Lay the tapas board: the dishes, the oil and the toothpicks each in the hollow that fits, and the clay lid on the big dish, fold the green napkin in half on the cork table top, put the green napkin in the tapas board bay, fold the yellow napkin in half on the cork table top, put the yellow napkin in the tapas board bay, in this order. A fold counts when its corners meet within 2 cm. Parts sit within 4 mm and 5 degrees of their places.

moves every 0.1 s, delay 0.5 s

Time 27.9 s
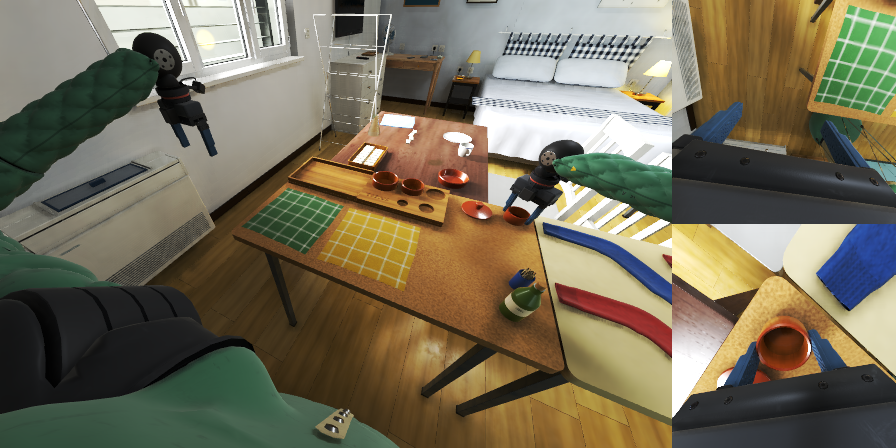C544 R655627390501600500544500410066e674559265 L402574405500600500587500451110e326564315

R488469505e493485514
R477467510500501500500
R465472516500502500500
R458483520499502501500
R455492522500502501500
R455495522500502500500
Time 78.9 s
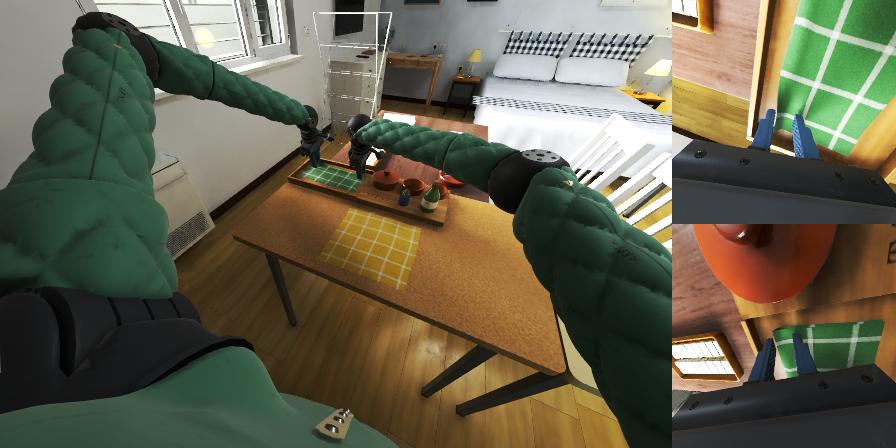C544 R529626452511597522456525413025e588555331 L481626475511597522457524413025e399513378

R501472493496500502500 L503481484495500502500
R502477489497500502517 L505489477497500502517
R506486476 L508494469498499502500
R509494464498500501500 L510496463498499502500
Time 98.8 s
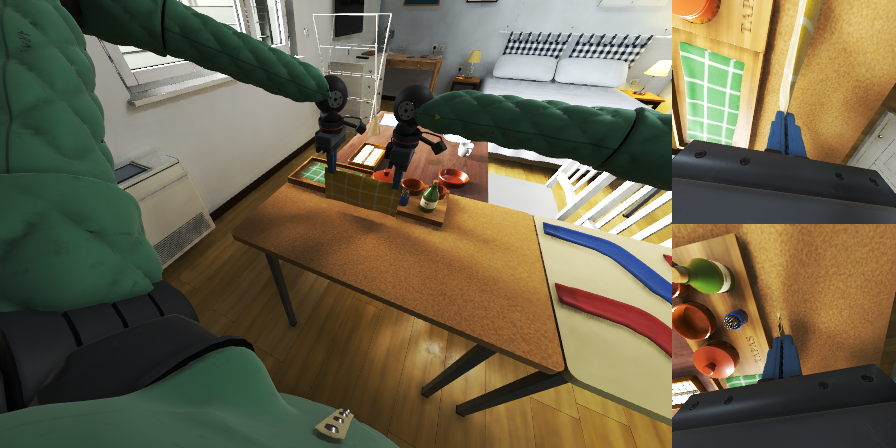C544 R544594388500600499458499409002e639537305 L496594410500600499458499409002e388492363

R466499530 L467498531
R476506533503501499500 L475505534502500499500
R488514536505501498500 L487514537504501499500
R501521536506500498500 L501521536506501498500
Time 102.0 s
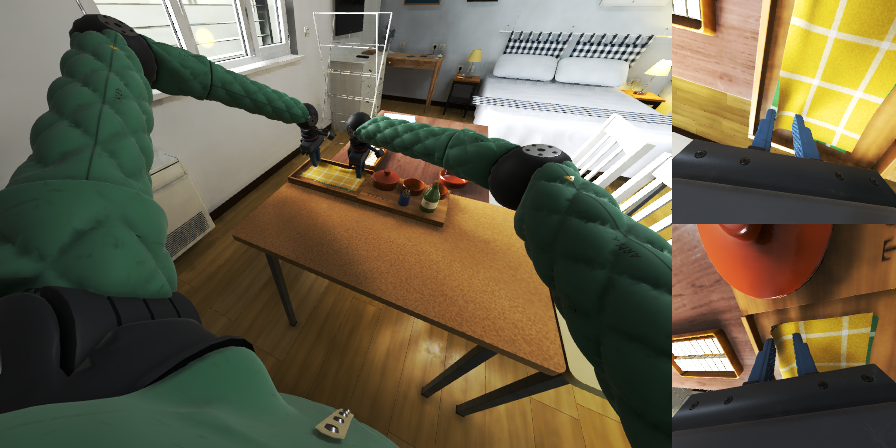C544 R528624452511597522457524413025e587553331 L481624475511597521457524413025e398514377

R498470479494500503540 L487470485494500503540
R497469466494500502540 L477468476494500503540
R496467458494500503540 L471467470494500503527
R496468453494500503500 L467467467495500503500
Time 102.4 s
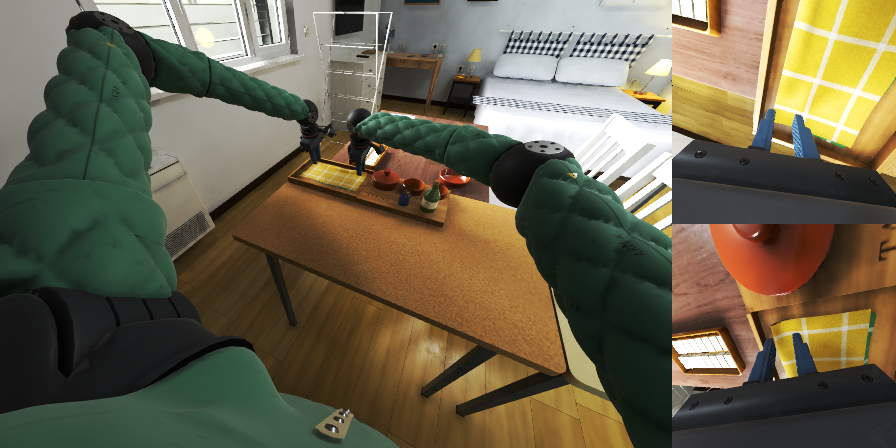C544 R528620452511597522457524413025e587551331 L481620475511597521457524413025e398512376

R496470452495500503500 L467469466495500503500
R495471452495500502500 L466470467494500503500
R496471453494500502500 L466471468494500503500
R496472457494500503500 L468473469495500502500
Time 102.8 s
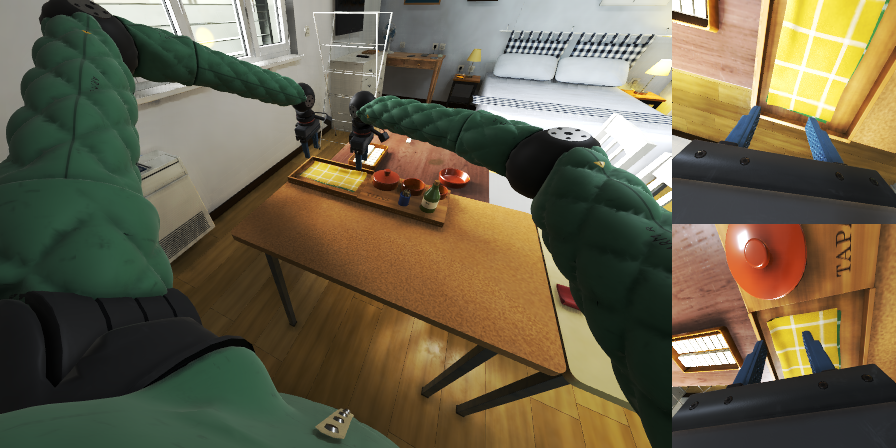C544 R527608444507599514456516411061e592544329 L476608470507599513456515411071e392508372

R497479465 L475479475496500502500
R498485475497500501500 L483484483
R499492487 L492491491
L498497496499499501500
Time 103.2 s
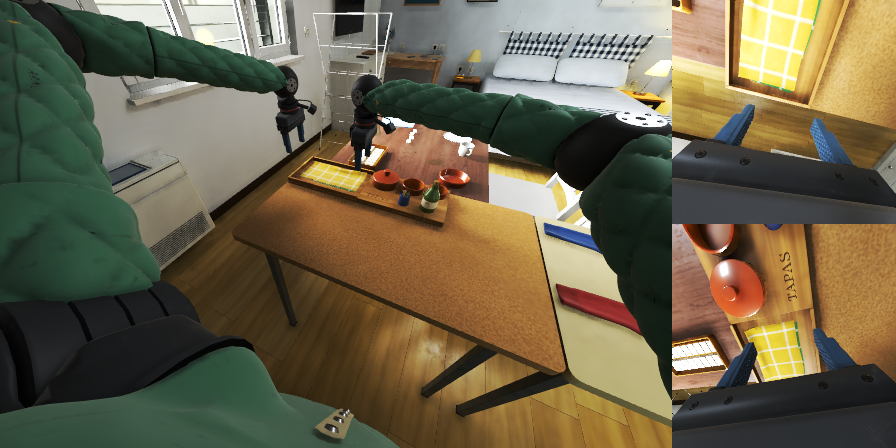C544 R525595425503600507456508411079e607538324 L461595457503600506455507411079e376506362

hold
hold
hold
hold
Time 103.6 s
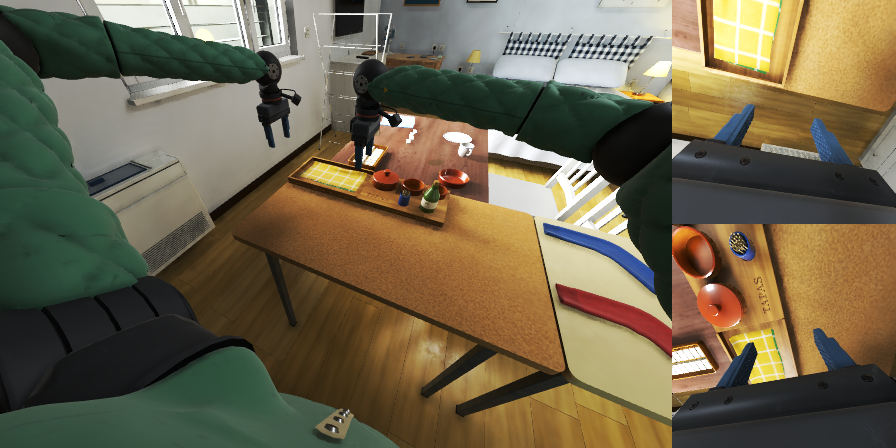C544 R524586410501600502456502410079e614533321 L451586447501600501455501411079e365507354

hold
L500498499
hold
hold
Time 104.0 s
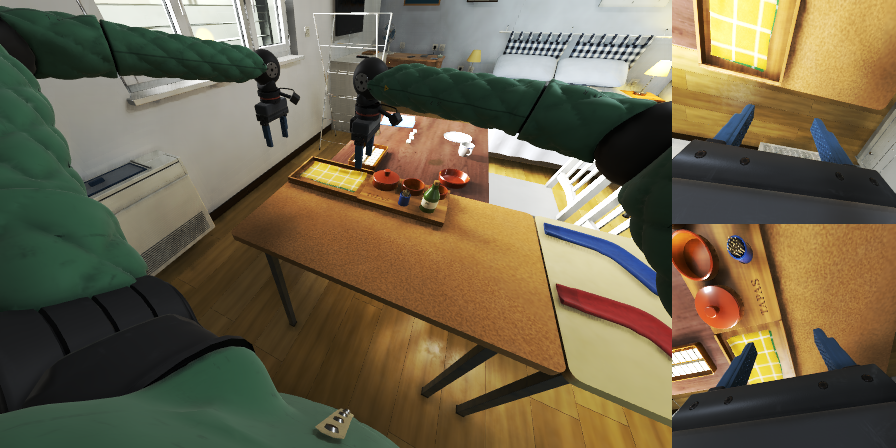C544 R523586409501600500456501410079e614533320 L450586446500600500456500410079e365507353

hold
hold
hold
hold
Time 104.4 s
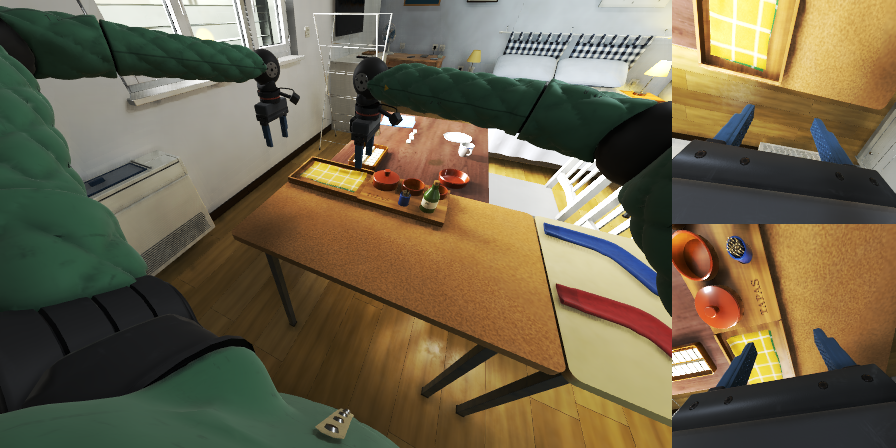C544 R523586409501600501456501410079e614533320 L450586446500600500456500410079e365507354

hold
hold
hold
hold
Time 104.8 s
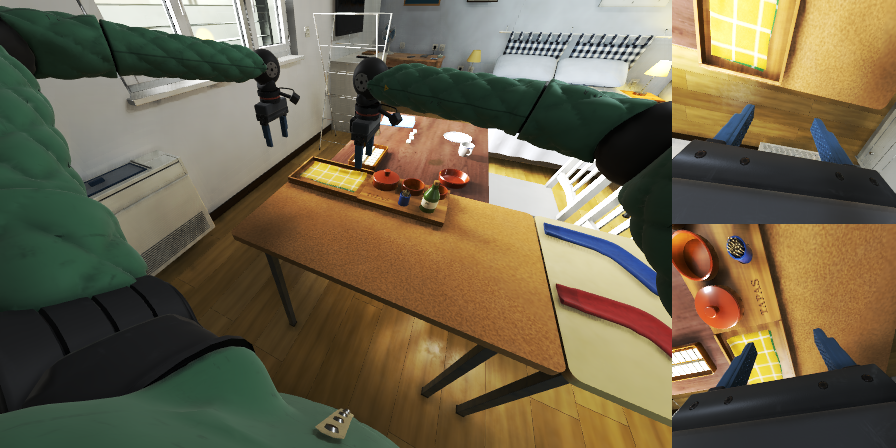C544 R523586409501600500456501410079e614533320 L450586446500600500456500410079e365507354

hold
hold
hold
hold
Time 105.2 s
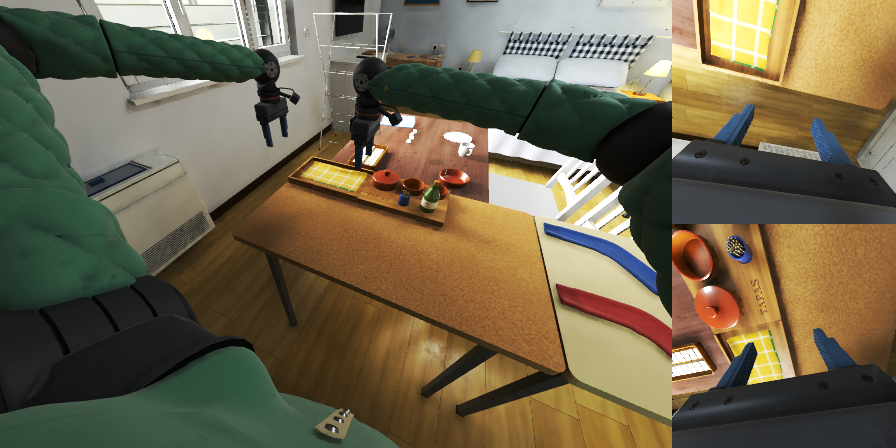C544 R523586409501600500456501410079e614533320 L450586446500600500456500410079e365507354

done
